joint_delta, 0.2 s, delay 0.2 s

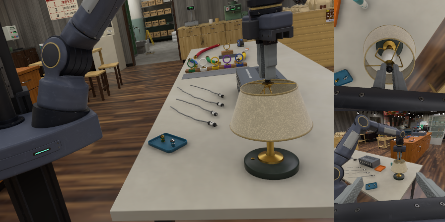R joints -2 4 -6 117 64 75 58, 366 -60 1186, 6 98 -17, 100 -6 5, 110. L joints 33 35 7 61 -22 76 -131, 499 522 988, 0 0 -100, 96 -28 0, 12. Torso joints 514. Camera 916 58 1141, -84 43 -33, 49 86 -15

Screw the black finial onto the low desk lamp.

L528503551500468508224488
